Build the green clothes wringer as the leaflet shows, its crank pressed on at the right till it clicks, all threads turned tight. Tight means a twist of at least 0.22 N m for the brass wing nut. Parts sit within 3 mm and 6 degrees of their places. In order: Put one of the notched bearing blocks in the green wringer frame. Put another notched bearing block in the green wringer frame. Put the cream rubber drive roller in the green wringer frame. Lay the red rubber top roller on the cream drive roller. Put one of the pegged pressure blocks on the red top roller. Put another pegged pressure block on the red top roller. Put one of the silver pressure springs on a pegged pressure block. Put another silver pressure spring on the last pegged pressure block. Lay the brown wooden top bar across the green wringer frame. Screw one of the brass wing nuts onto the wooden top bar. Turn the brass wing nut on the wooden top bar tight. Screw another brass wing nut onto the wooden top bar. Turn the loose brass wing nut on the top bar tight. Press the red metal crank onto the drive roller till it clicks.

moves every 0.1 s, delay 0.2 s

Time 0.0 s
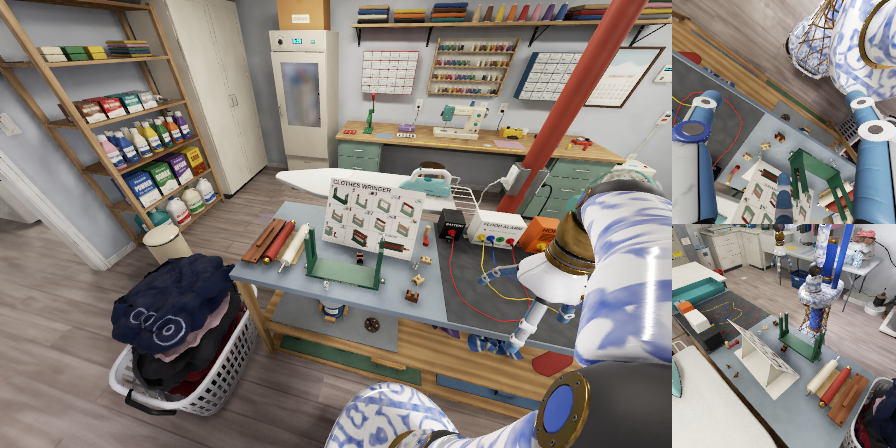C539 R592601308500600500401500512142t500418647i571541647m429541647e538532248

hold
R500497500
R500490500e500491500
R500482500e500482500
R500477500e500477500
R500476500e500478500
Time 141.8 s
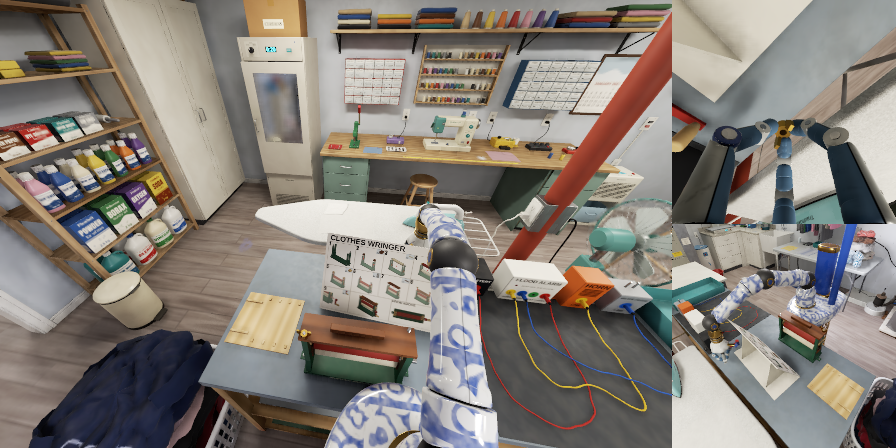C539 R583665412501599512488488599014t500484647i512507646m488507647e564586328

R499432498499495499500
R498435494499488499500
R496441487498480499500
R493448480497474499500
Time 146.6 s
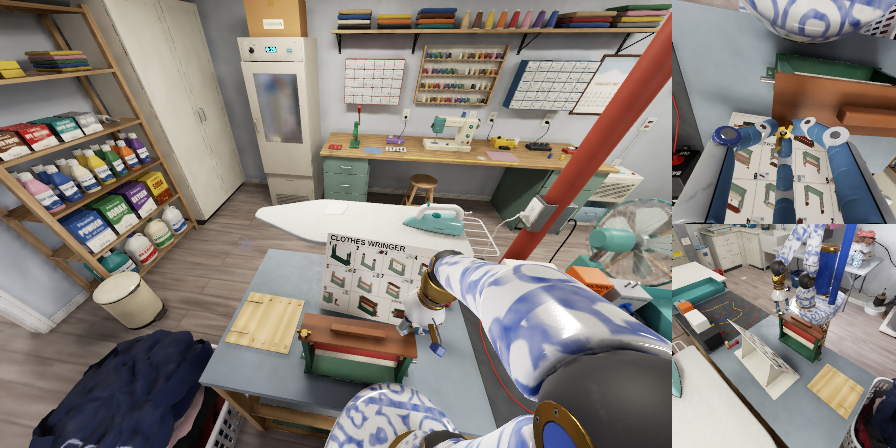C539 R550640320497600509432491573013t500484646i513507646m488508647e537532249

R500500501497556500500e492501504
R500500501496557501500i490496495m509489494
R500500501496556502500
R501500500497556502500
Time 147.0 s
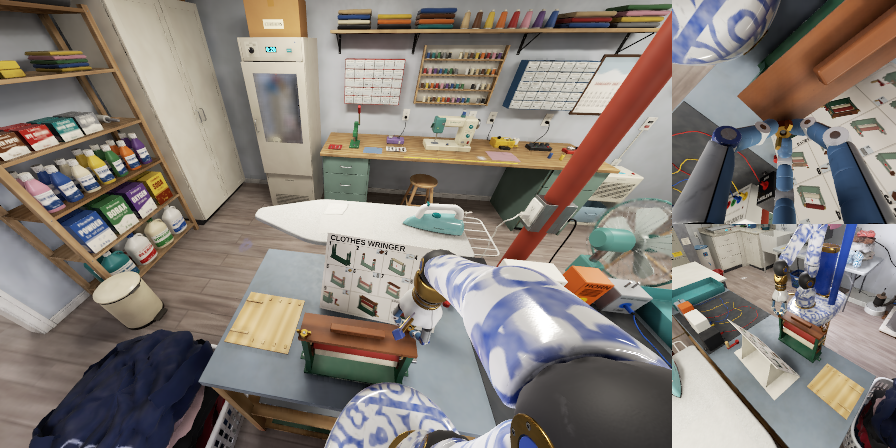C539 R550640320502600505506494600013t500484646i513506646m488507647e535533250

R501500500497555502500
R500500500498552503500
R500500500499534502500
hold
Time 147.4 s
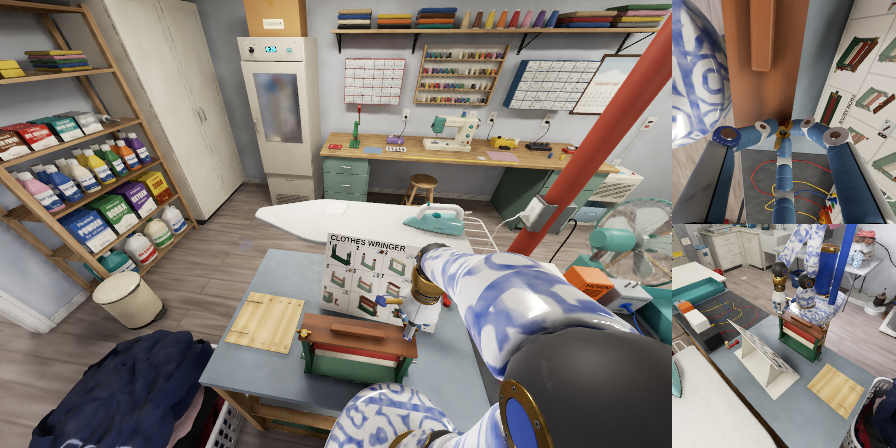C539 R550640320501600501572499570013t500484646i512507646m488507647e536533253

hold
hold
Rt500497499i502501500m498501500
Rt500492503m496502501
Rt500492502i506503502m494503502
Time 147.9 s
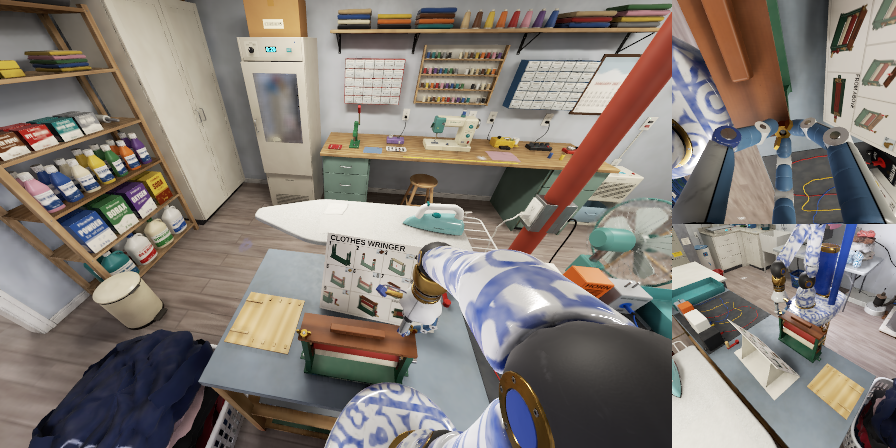C539 R550640320501600501575499566015t500483646i513507646m488507647e536533253

Rt500492502i506503502m494503502
Rt500491502i506503502m494503502
Rt500491502i506504502m494503502
Rt500491502i506504502m494503502
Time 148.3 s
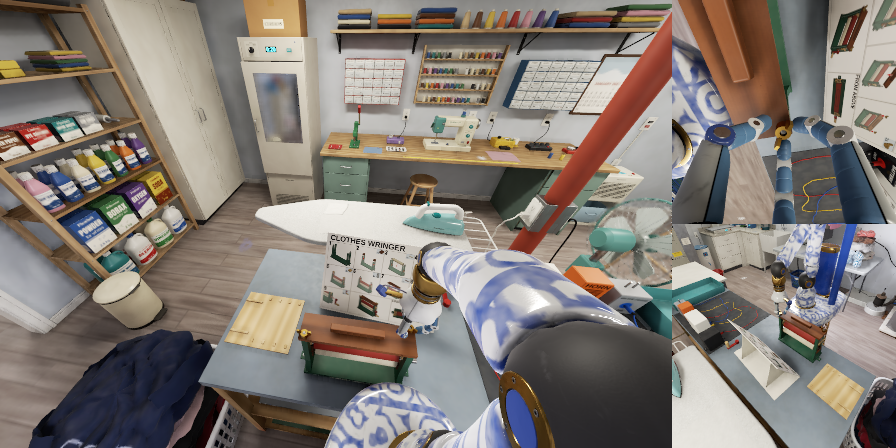C539 R550640320501600501575499566031t500472649i519510648m481511649e536533253

Rt500491501i506504502m494504502
Rt500491501i506504502m494504502
Rt500491500i506504501m494504501
Rt500491500i506504501m494504501
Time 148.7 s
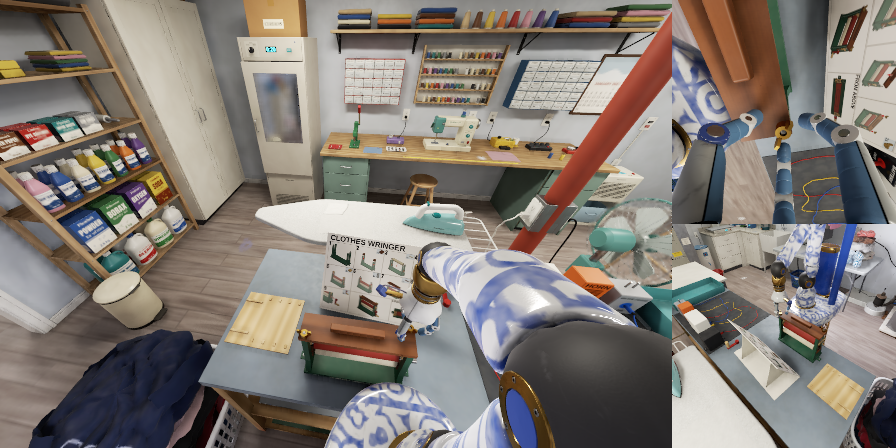C539 R550640320501600501575499566050t500461651i526515650m474515652e536533253

Rt500491500i506503501m494504501
R501499500t500470496i524514500m477513500
R505494503t500471496i524514500m478512499
R511488508501500499500t500477496i523513498m480511498
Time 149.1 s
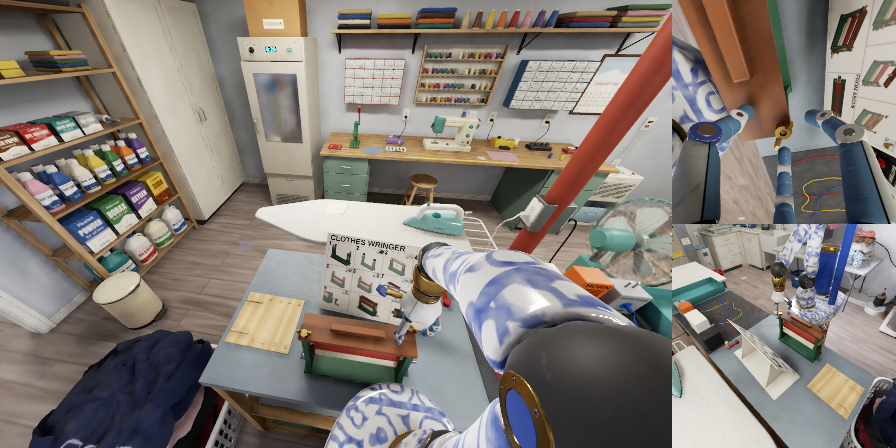C539 R550640320500600501575499566091t500437650i542525652m458525653e536533253

R518484514503500497500i519511495m483510495
R524483518504500496500m485509495
R528487520504500495500
R530492521504500495500t500500499
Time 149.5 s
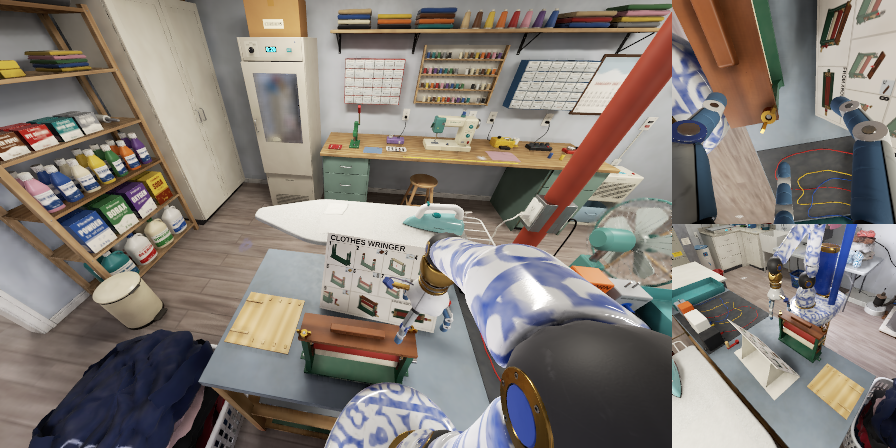C539 R557634325504600504575495566131t500422647i563536648m439535649e537532254

R526498519504500495500t500502500
R519504514503500496500m499500499
R510511507t500501500
R504515503
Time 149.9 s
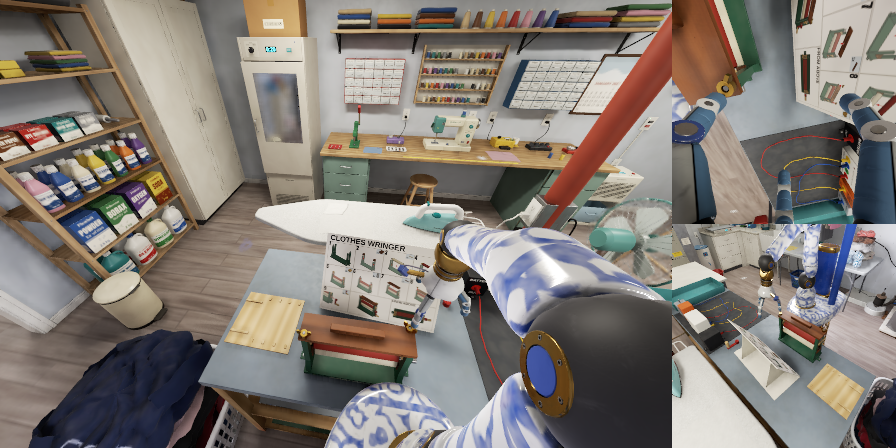C539 R568633333509599509574487566137t500423647i566538647m434538647e543532258

R500511500
hold
hold
hold
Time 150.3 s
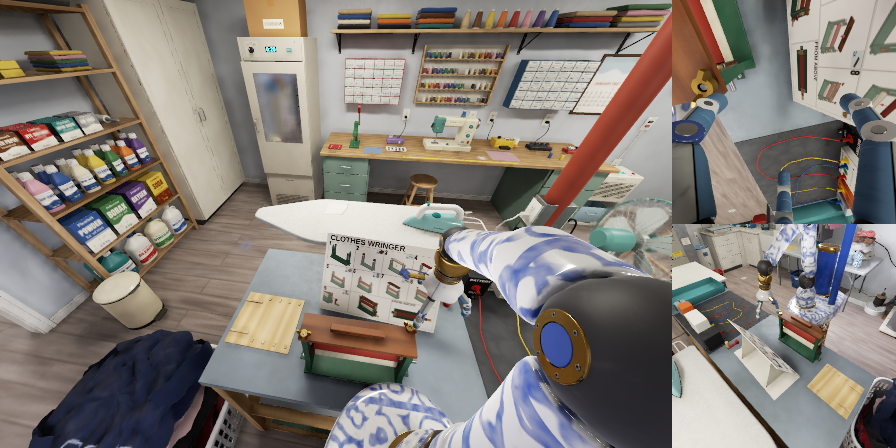C539 R568637333510599509574486566136t500423647i566538647m434538647e546533260

R500500491i501500500m501500500
R498499482501500499500t500501500i500500499
R489499481
R481500488
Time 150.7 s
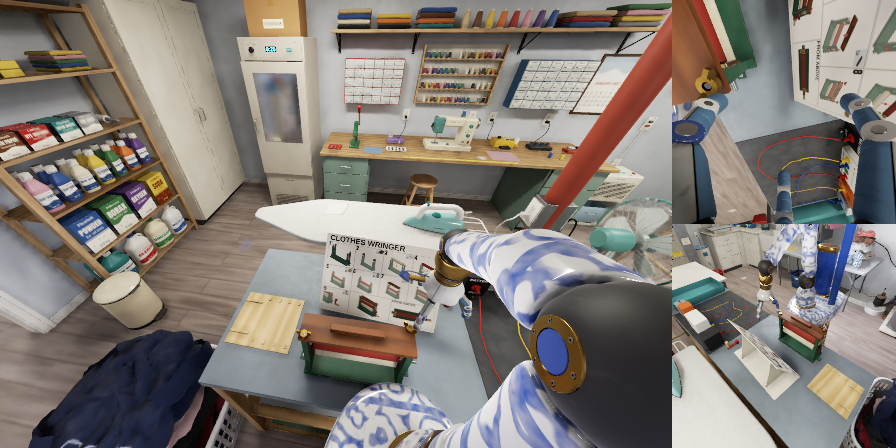C539 R568637330511599510574485565135t500425647i566538647m435538647e542532257

R478500500t500497499
R480500511t500496499m499500500
R488500520t500496499
R498501524t500497499
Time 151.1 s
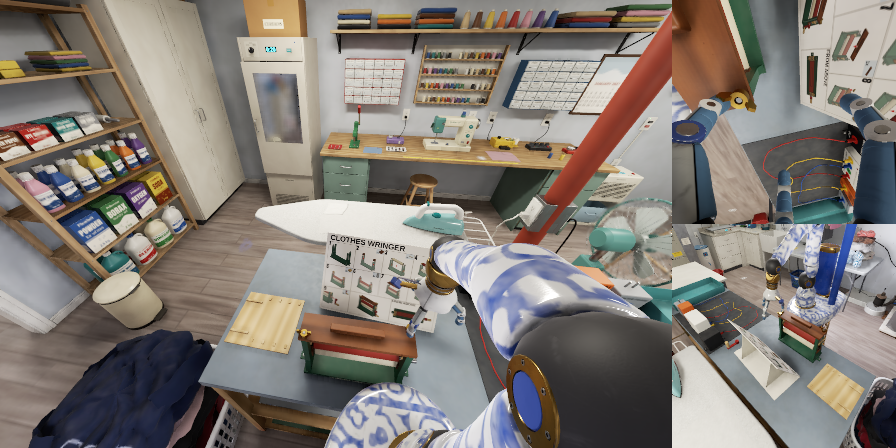C539 R560637330511599510574485566136t500424646i566538646m434538647e539532255

R511500520
R520500512
R523500500t500504501
R521500489t500505502
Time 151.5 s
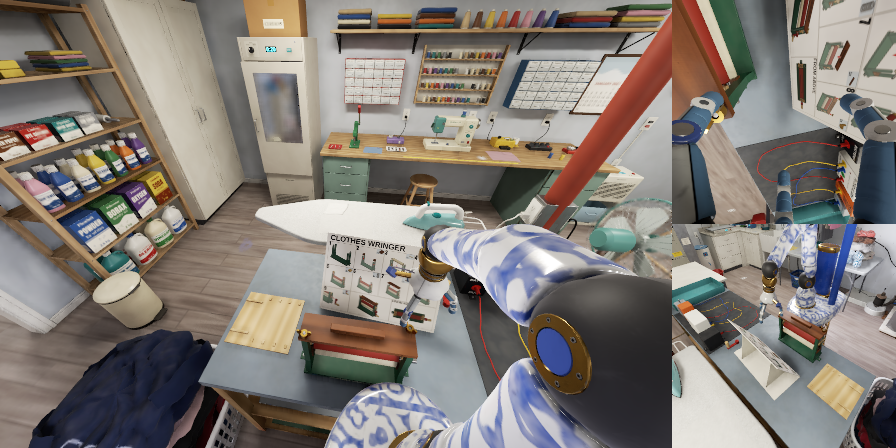C539 R563637336511599510574485565139t500419645i566538646m434538647e547533262

R513500479t500505502
R502500475
R489500479
R480500487e479500489
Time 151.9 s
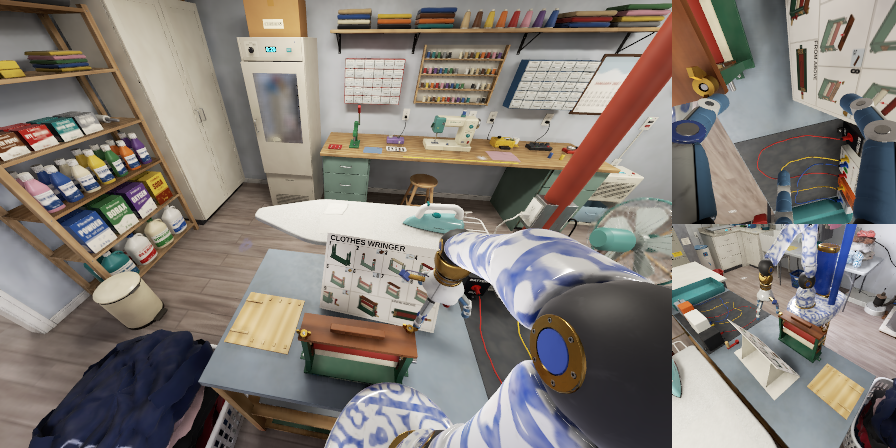C539 R568637329511599510575485565134t500427648i566538646m434538647e542532258

R477500500t500497499e489500497
R479500511t500495498
R488500520
R499500524t500497499
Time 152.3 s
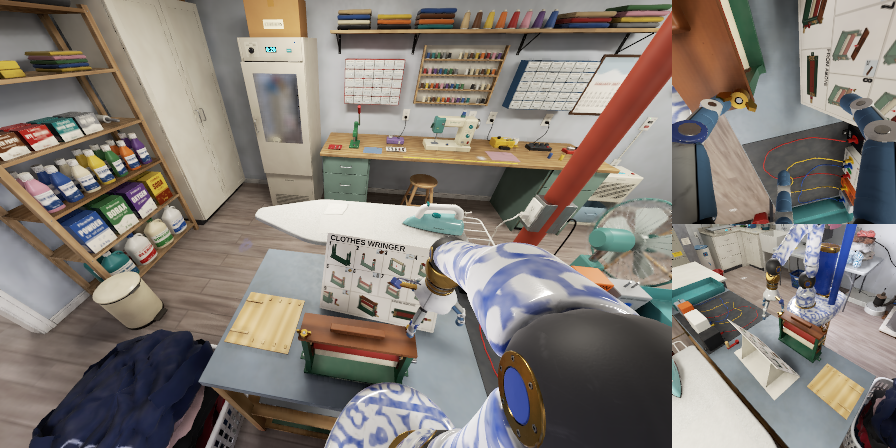C539 R561637329512599510574485566135t500425647i566538646m434538647e538532256

R511500521
R520500513
R523500500t500504501
R521500489t500506502
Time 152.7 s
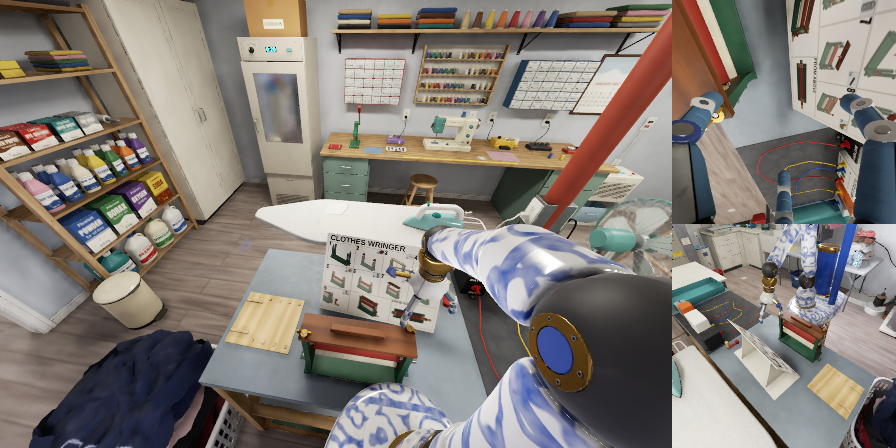C539 R563638336511599509574486566140t500419645i566538646m434538647e547533262

R513500479t500506502
R502500476
R489500479
R481501487t500498499
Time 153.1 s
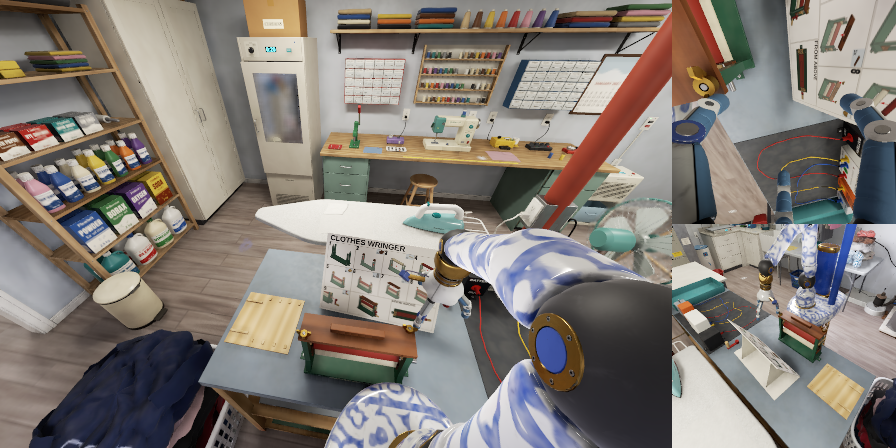C539 R568638329511599510575485565134t500428648i566538646m434538647e542532258

R478501499t500496499
R479500511t500494498
R488499521t500495499
R498500525
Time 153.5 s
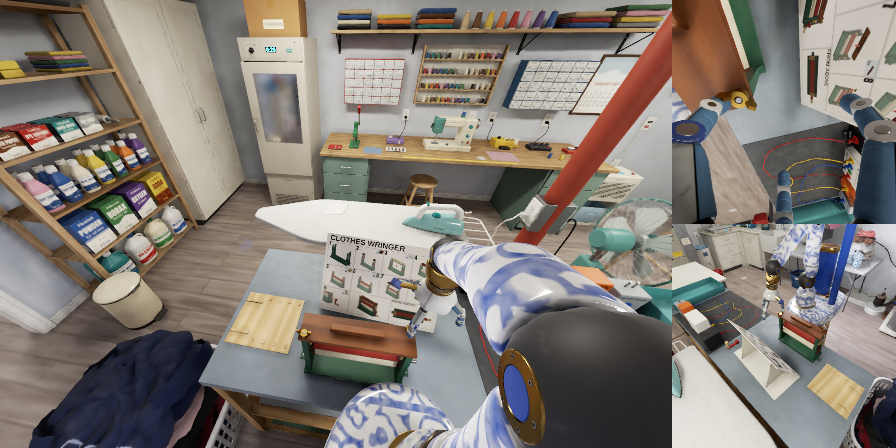C539 R561638329511599510574485566135t500425647i566538646m434538647e538532256

R511500521
R519500513
R522500500t500504501
R521500489t500505501
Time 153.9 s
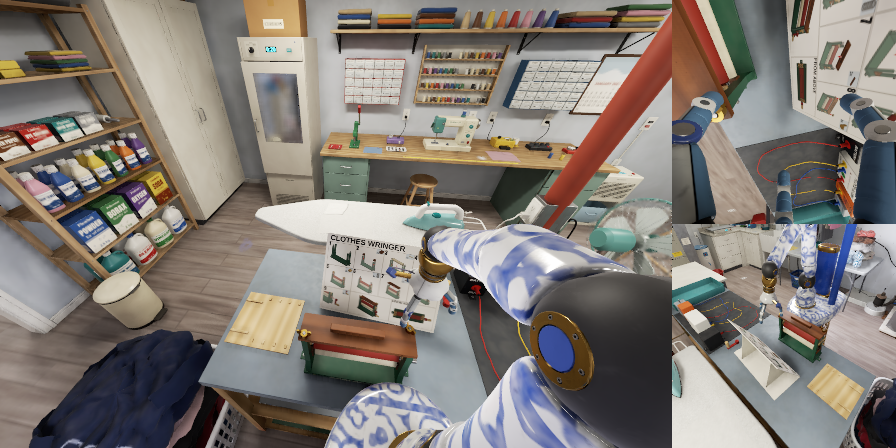C539 R563638336511599509574485566139t500419645i566538646m434538647e547533262

R513500479t500506501
R502500475t500503501
R489500480
R481500487t500498500e476501490
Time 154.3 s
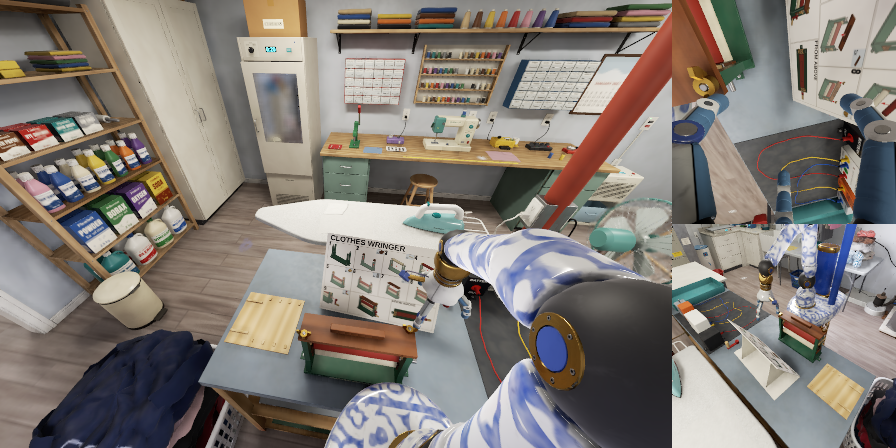C539 R568638329511599510575485565134t500428647i566538646m434538647e542532258

R478500499t500496499
R479501510t500494498
R489500520
R500500522t500497499
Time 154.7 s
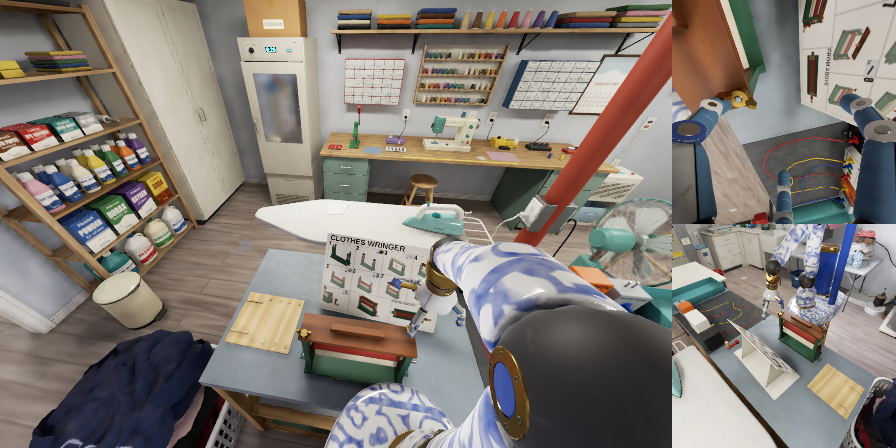C539 R561638329512599510574485566135t500425647i566538646m434538647e537533256

R504500515t500499500
Rt500502501
hold
Rt500506502
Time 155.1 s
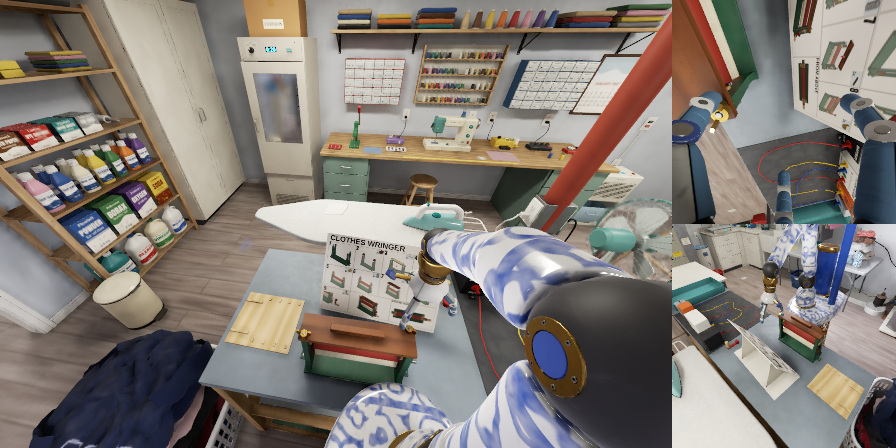C539 R561638334511599510574485566140t500418645i566538646m434538647e544533261

R502500500500503500500t500507502
R507500494500514500500t500508502
R513500488500527500500t500508502
R516500485501533500500t500509503
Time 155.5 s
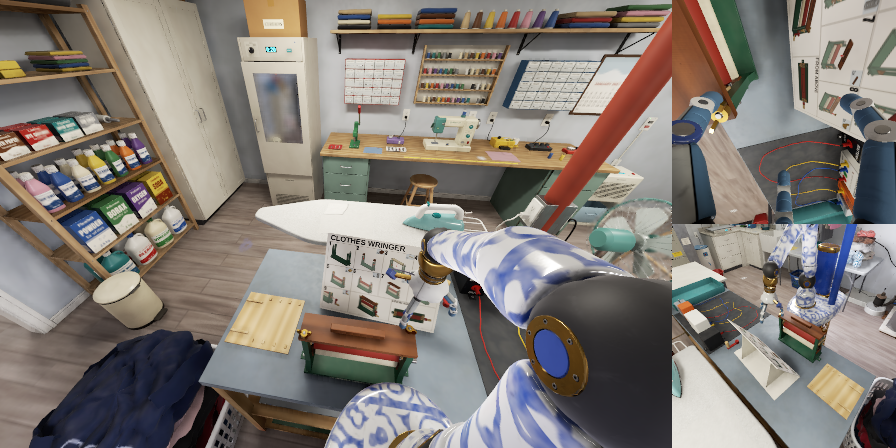C539 R562638333512599509579485560139t500420645i566538646m434538647e544533260

R518500484501535500500t500509503
R517500482500535500500t500510503
R516500481500533499500t500512503
R511500487500521499500t500514504
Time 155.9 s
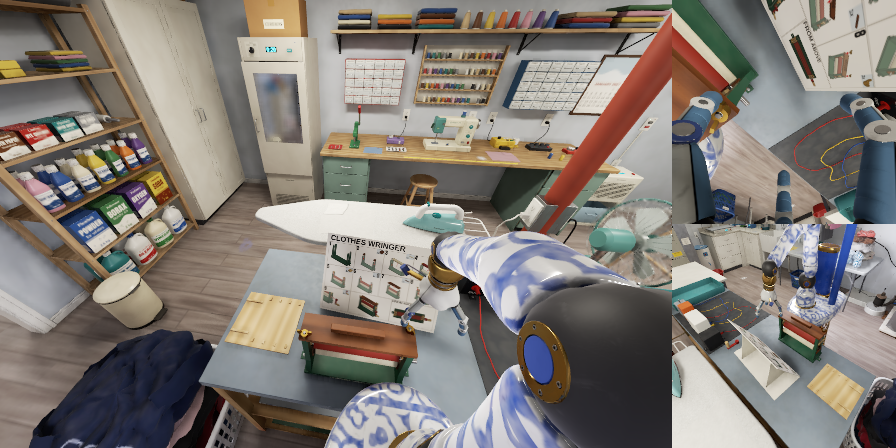C539 R568638327513599503598486517140t500418645i566538646m434538647e542532259

R507499494500509499500t500517505
Rt500520505
Rt500522506
Rt500524506
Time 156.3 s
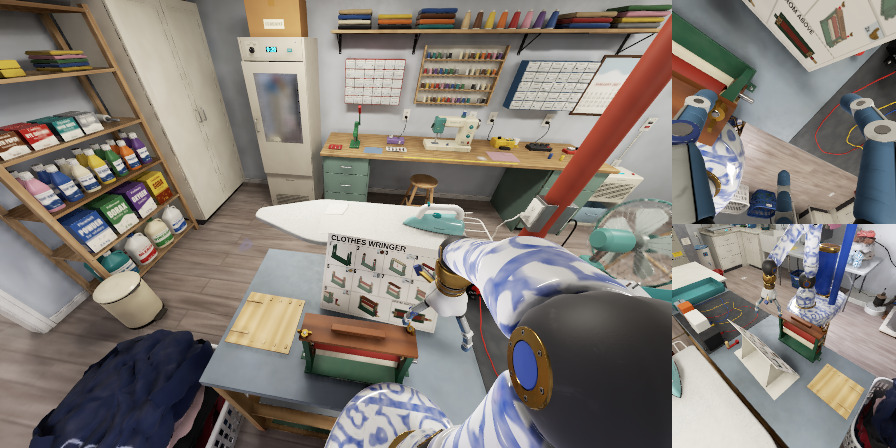C539 R570638323514599501599486499142t500415644i566538646m434538647e540532258

R505500500500501500500t500526506
R504500499500502500500t500527506
R504500498500504500500t500528505
R506499497500504499500t500529505
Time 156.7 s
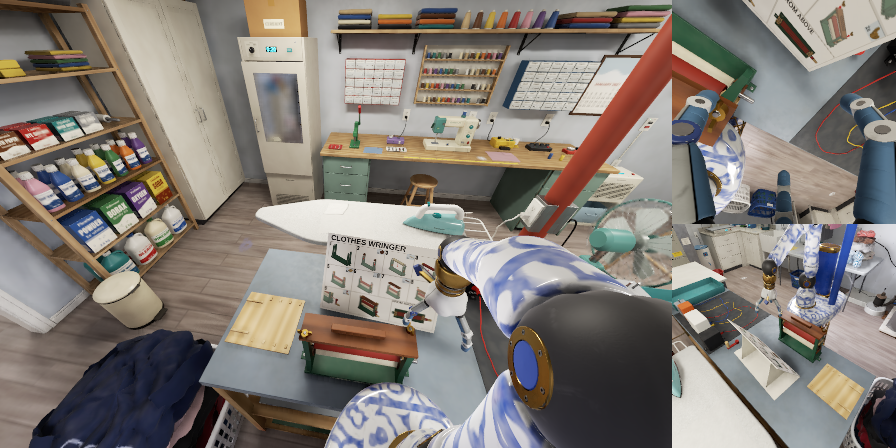C539 R569638323514599500599486498141t500417645i566538646m434538647e541532258

R508499497500504499500t500529505
R509500498500503499500t500529504
Rt500530504
Rt500531504
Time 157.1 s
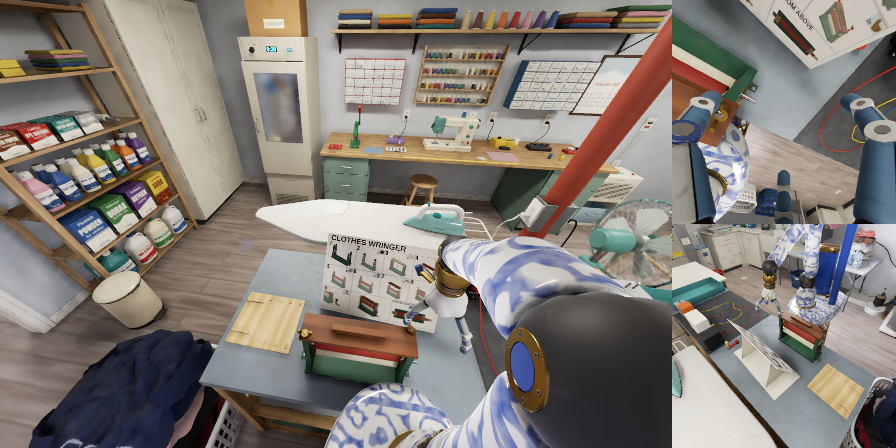C539 R569638322514599499599486493139t500419645i566538646m434538647e540532258

Rt500532504
R507499499t500519504i497498500m503499500
R500499500t500508502i492495500m507496500
R494498502t500505502i489493500m510494500
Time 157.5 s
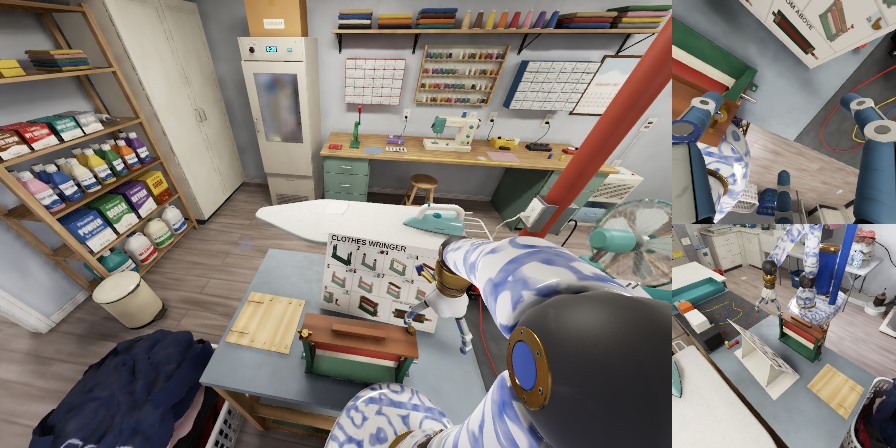C539 R569638322514599499599486493136t500420645i564537646m436537647e540532257

R493491502i489494500m510494500e487501496
R495482502500499500500t500502501i489494500m510494500
R497475500499494500500i489494500m510494500
R500472501498487501500i489494500m510494500
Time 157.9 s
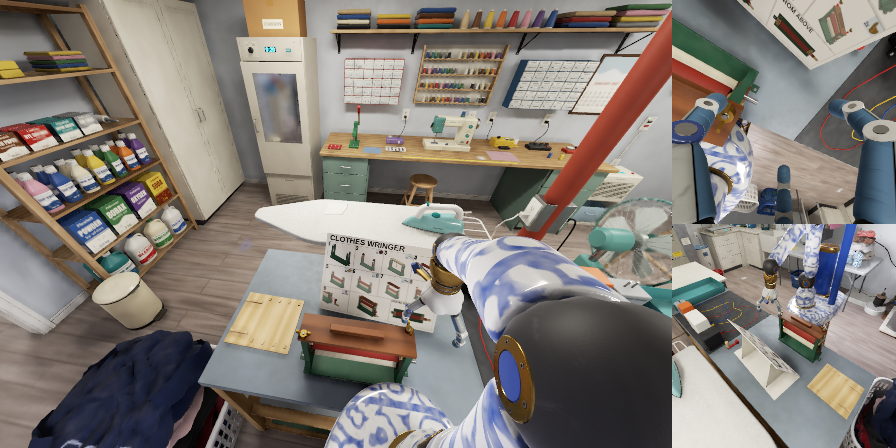C539 R566633323514599500599486494113t500424647i550529646m448530647e535533256

R505468504497478501500i489494500m510494500
R509468510496471501500i489494500m510494500
R516473517495466502500i490494500m510494500
R522482523495465502500i490494500m511494500
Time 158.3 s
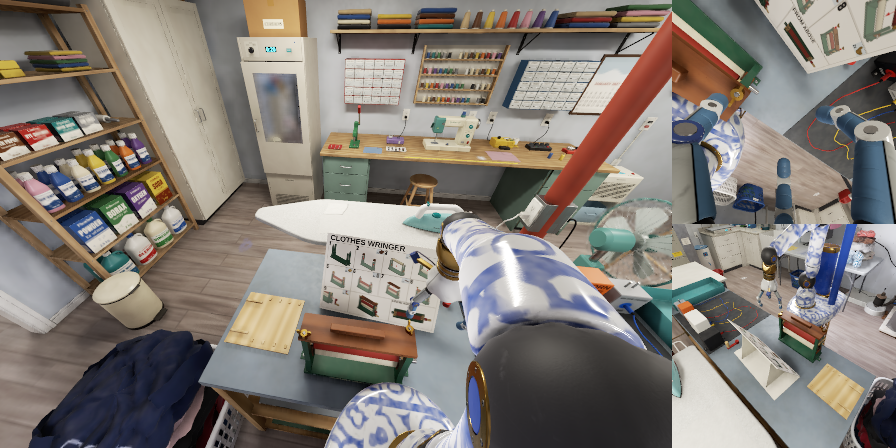C539 R567622325514599500597487523096t500424647i539523646m459524647e532533253

R529493530496461502500i490494500m511494500
R533502534496457502500i496497500m509495500
R535511536496455502500i496498500m505497500
R534516535496455501500t500511500i498499499m503499499
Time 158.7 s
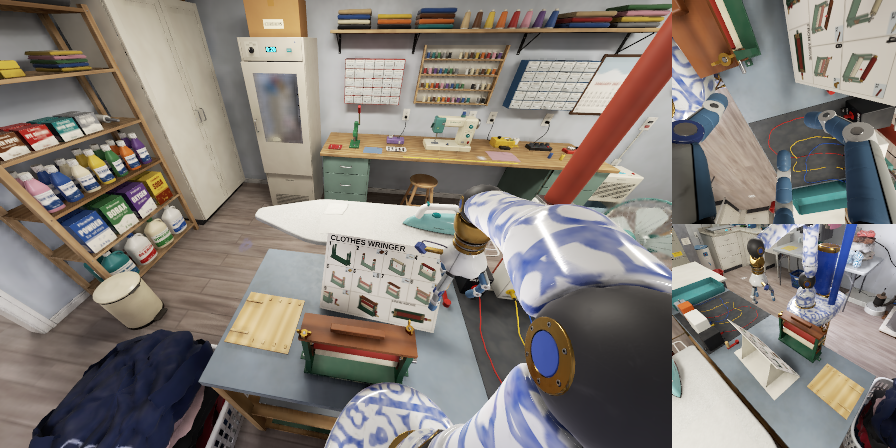C539 R580618338510599500564494576078t500424647i528516646m472516647e549533262

R533519535496454501500t500522500i489493496m510494496e554518529
R533520535497455501500t500513500i499499501m501499500e553522528
R533521534498455502500t500510499i502501501
R532523534498454502500t500510500i504503502
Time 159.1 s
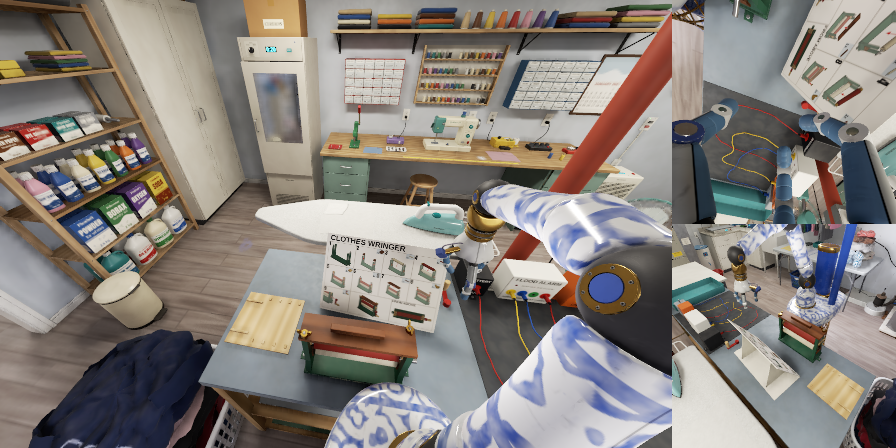C539 R594626353508600499504500600058t500441647i523513646m477513645e571540275

R530526532498455501500t500514500
R528529530499455501500t500512500
R523532525499458501500t500512500
R517534519499461501500t500512500e527532516
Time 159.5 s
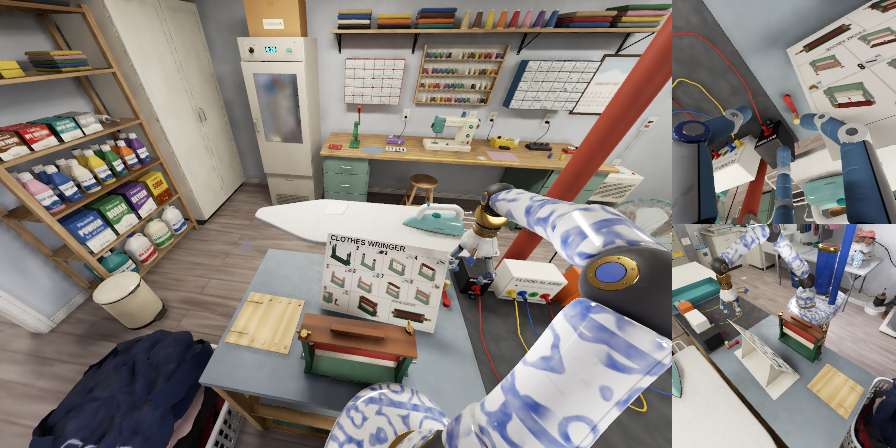C539 R605635364505600499450503587054t500454647i525515647m474514646e588554286

R510535512500464501500t500512500
R506536507500465501500t500506498i492495497m508496497
R503537503500466500500t500512495i482489492m518490492
R501538501500466500500t500501500i500499500m501500500
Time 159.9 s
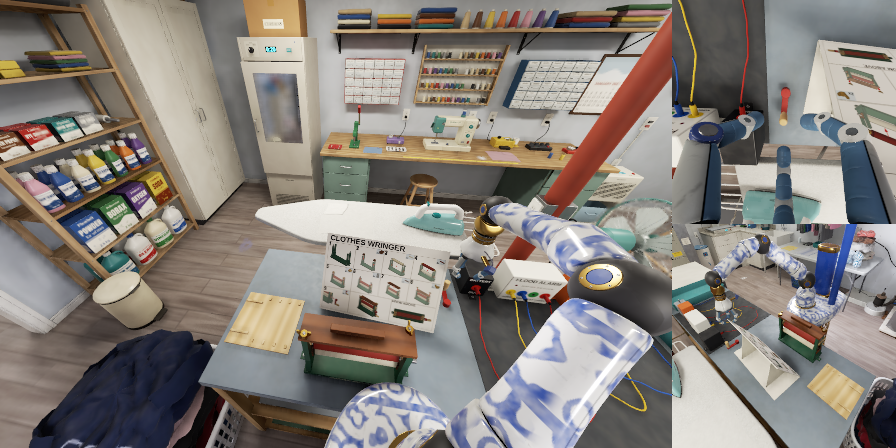C539 R610652370503600500410503543038t500468646i522513645m478512645e598566292

R500539500500465501500t500500502i508504503m492504503
R500538500500466501500i511507504
R500535500500469501500e515524502
R500530500500474501500
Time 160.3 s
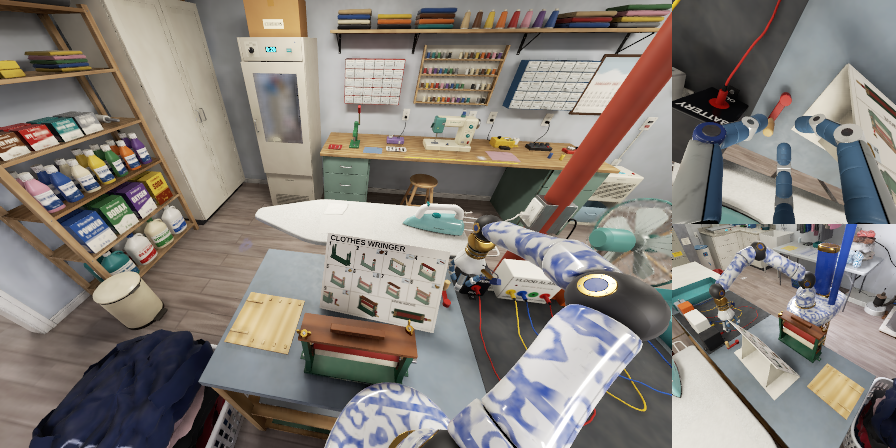C539 R610668370502600500400502496042t500470647i524514646m475514646e604575294

R500523500500480501500
R500516500501485500500m500501500
R500507500501492500500
hold
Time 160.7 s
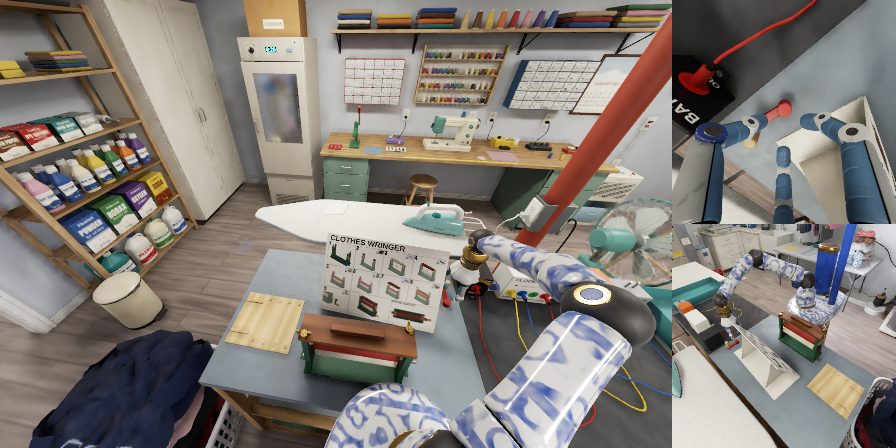C539 R610676371501600500404501470043t500470647i526515646m474515647e608582295

hold
R499511500
R498522500499500500500
R498531500
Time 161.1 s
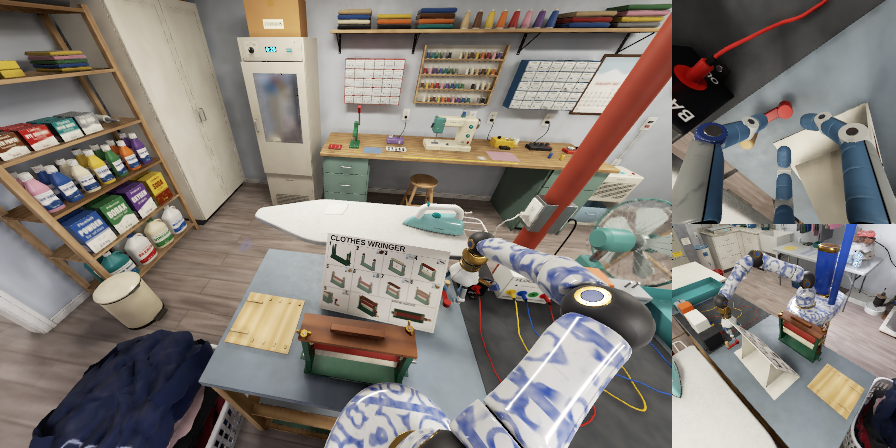C539 R610678371500600501405501468043t500470647i526515646m474515647e608583296

R499533500
R500529500
R500521500
R500511499
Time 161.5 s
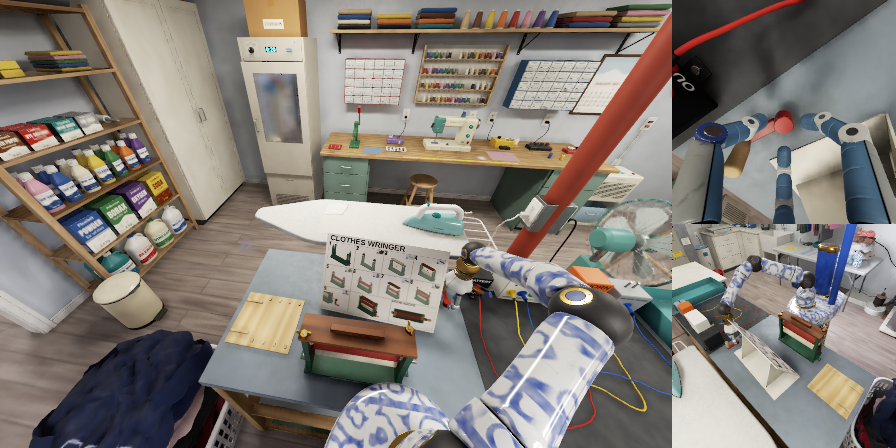C539 R610692371500600500405500468043t500470647i526515646m474515647e609590299

R500503499
hold
hold
Rt500503500i498499500m502498500
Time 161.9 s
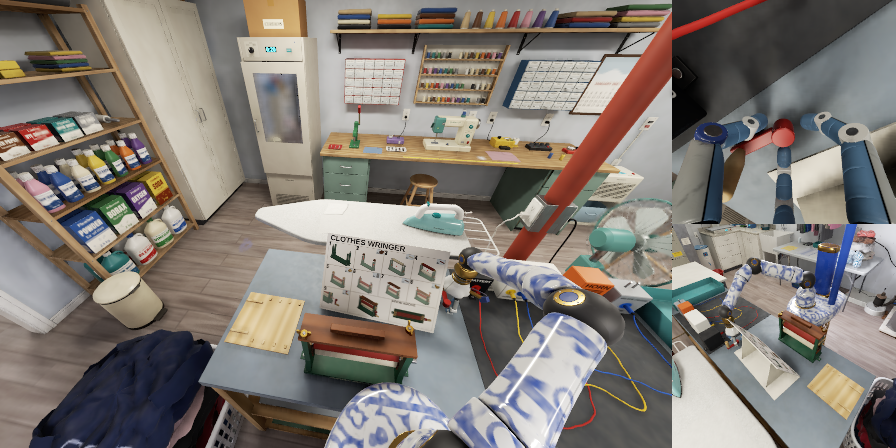C539 R610694370500600500405500468043t500470647i526515646m474515647e609591300

Rt500505500i496498500m504497500
Rt500505500
Rt500505500i496498500m504498500
Rt500505500i496497500m504498500
Rt500505500m504498500
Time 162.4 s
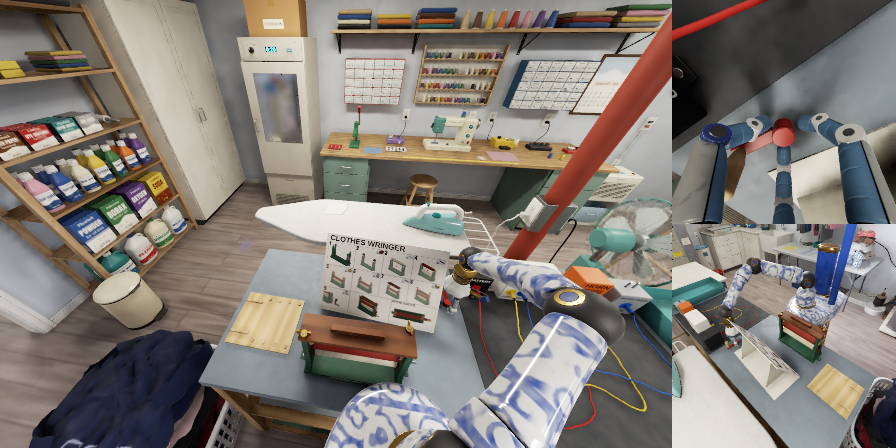C539 R610694370500600500405500468034t500476647i522513646m478512647e609591300

Rt500505500i496497500m504498500
Rt500505500i496498500m504498500
Rt500505500i496498500m504497500
Rt500501500i498499500m500499500
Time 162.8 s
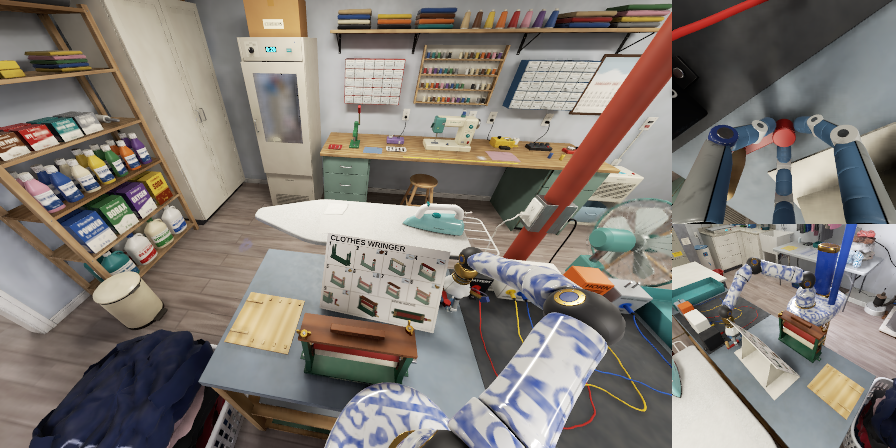C539 R610694370500600500405500468023t500482647i518510647m482510647e609591300

Rt500508496i490494495m510494495
Rt500516491i481489488m520488487
Rt500521487i475485482m527485481
Rt500520489i476486484
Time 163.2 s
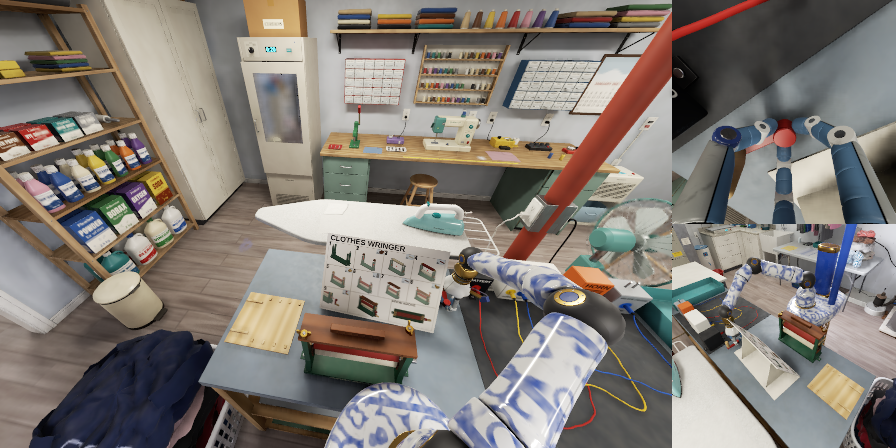C539 R610694370500600500405500468019t500484646i515509646m484510646e609591299

Rm526485483
hold
hold
R500488500e502497496
R500476500500501501500
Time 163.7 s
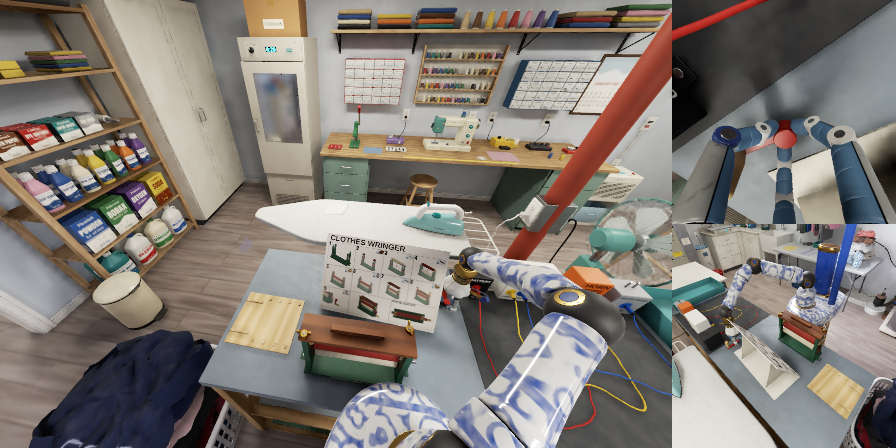C539 R610694370500600500405500468018t500485646i515508645m484510646e609591300

R501468499501505506500
R501464499501510511500
R501457498501514516500
R500452497500516519500
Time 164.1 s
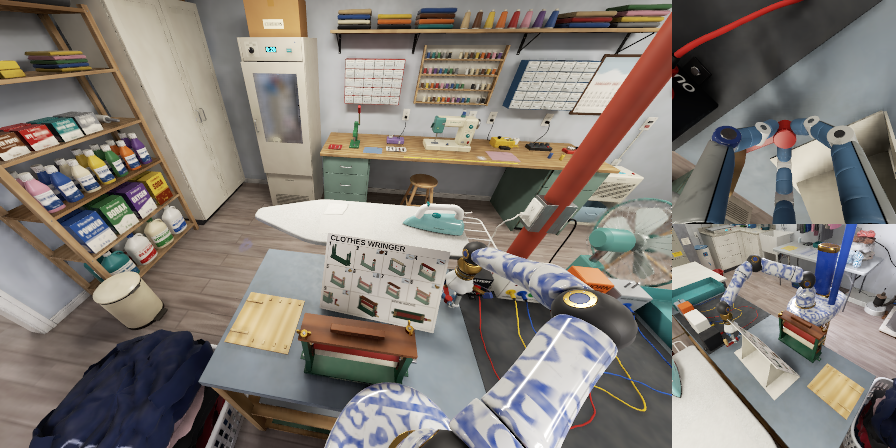C539 R610684370495600501404495473018t500485646i515508645m484510646e611587295

R499449494499517521500i476488485
R497449492497517521500
R495449488496517522500e508498481
R492453483495517522500
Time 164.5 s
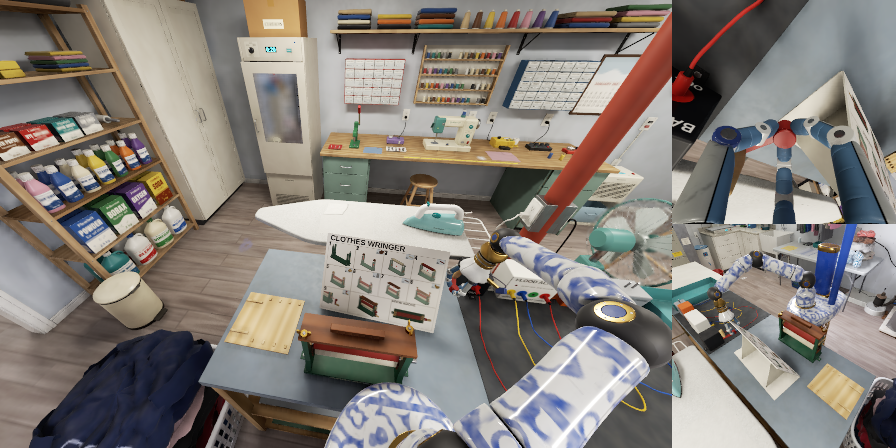C539 R608662368466594504406466498018t500485646i515509645m484509646e613584287

R487460474494517522500
R481470467492515522500
R477487461491514523500
R476502458490513523500
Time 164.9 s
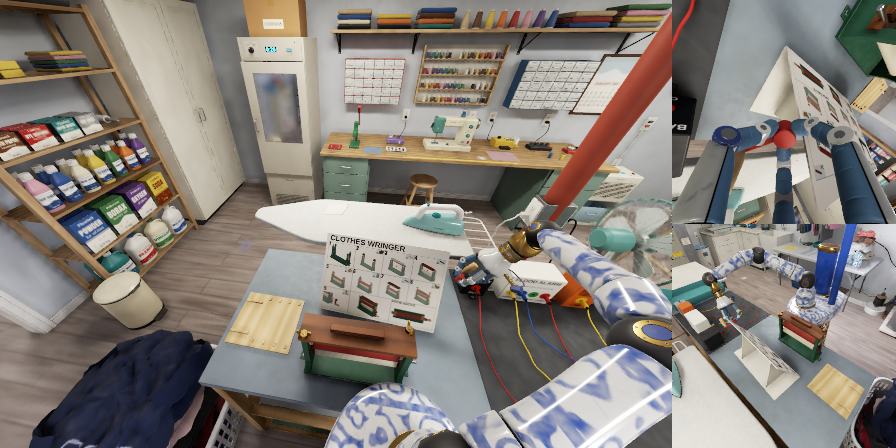C539 R603645358442581508422442523018t500485646i514509645m483509646e617581276

R476516457489513523500
R476524459488512523500
R477530461488511524500
R478531463487509523500e513534472
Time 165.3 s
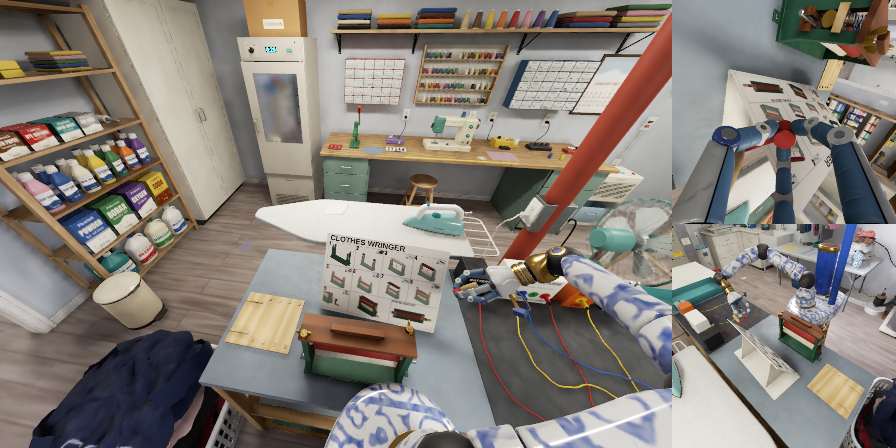C539 R593648343423563510446427542018t500485646i514509645m483509646e622585260

R478533462486508523500
R478533462486507523500
R478533463486505523500
R478532464485504522500i478487486m527485482
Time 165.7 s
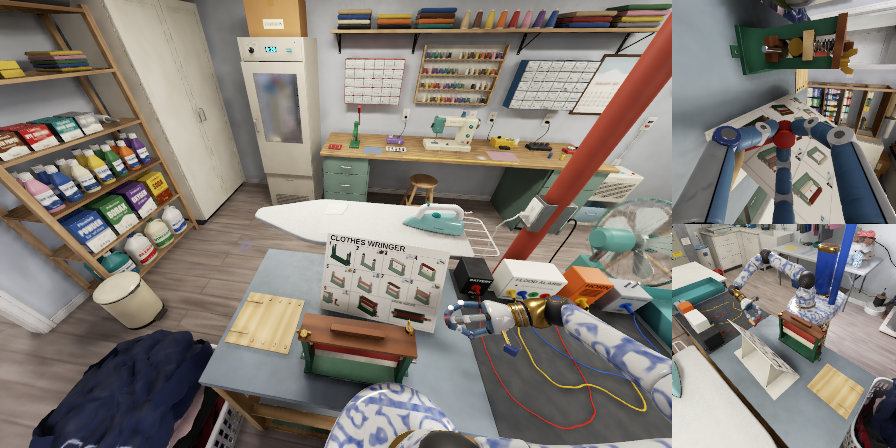C539 R583661326407534513482425564018t500485646i514509645m483509646e627600249

R480528468486503520500
R483524472488501517500
R487519479491500513500
R491513486494500508500
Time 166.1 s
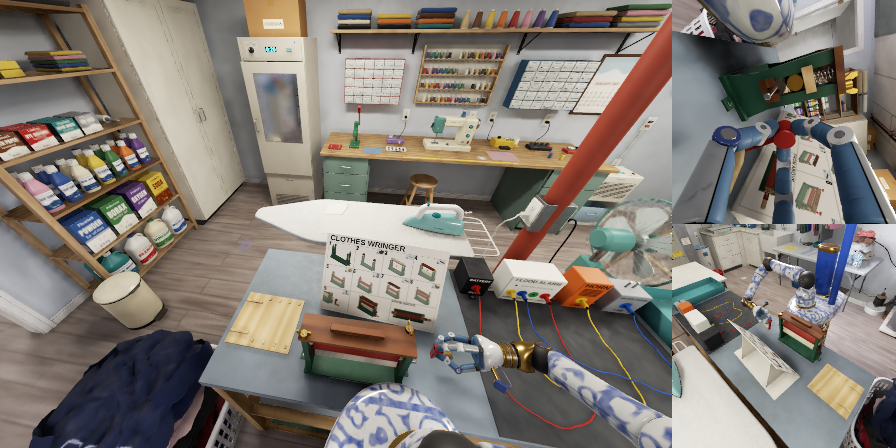C539 R575672314401510514504436577018t500485646i514509645m483509646e628615243

R495507492497500504500
hold
hold
hold
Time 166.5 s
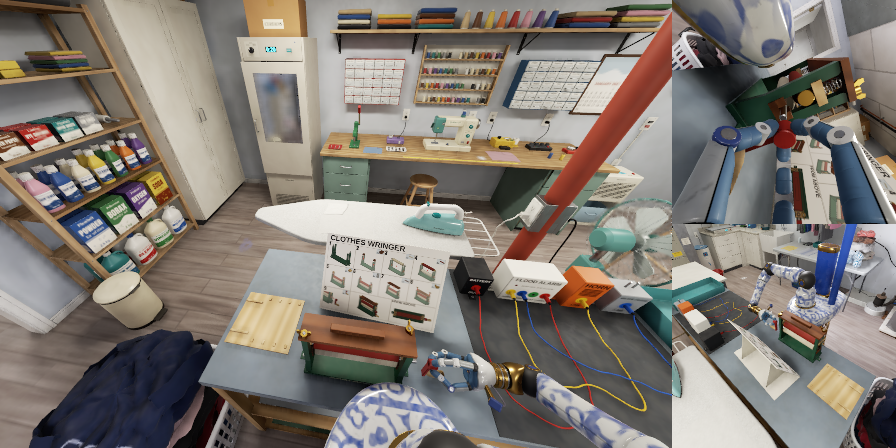C539 R572676308401500514511443581018t500485646i514509645m483509646e628619242

R493500502500500499500
R485501504501501498500
R482501504501502498500
R485500503501502498500
